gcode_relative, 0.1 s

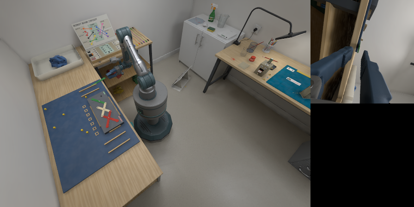R 225 -411 864, 100 8 0, 0 0 100, 26. Base. Camera 442 663 1778, -34 -45 -83, -78 63 -2

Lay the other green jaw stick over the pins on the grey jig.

G4 P0
